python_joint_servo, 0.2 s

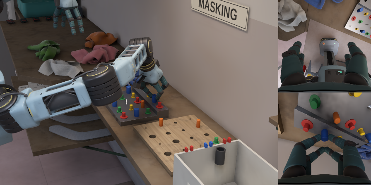R joints 118 47 -111 83 -83 68 115, 624 -260 69, 43 7 -90, -17 99 0, 12, tips 18 -14 130, 19 15 131, -19 6 127, -19 -6 127. L joints 148 5 -134 51 -27 107 -59, 486 103 271, 0 0 -100, 0 -100 0, 112, tips 19 66 131, 19 -66 131, -19 -66 131, -19 66 131. Torso joints 473. Base. Camera -342 -1242 667, 61 68 -40, 75 -67 0
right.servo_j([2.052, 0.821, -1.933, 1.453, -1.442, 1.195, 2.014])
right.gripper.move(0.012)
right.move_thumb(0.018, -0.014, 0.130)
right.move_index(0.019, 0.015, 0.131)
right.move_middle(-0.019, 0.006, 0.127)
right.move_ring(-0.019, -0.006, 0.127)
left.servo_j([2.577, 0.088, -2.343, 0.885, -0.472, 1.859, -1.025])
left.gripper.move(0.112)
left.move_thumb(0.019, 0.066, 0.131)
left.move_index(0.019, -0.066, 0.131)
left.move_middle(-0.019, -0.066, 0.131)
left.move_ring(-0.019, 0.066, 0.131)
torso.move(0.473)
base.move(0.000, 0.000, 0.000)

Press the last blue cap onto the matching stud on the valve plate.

right.gripper.move(0.000)
right.move_thumb(0.018, -0.003, 0.126)
right.move_index(0.018, -0.004, 0.122)
right.move_middle(-0.019, -0.003, 0.123)
right.move_ring(-0.019, 0.003, 0.123)
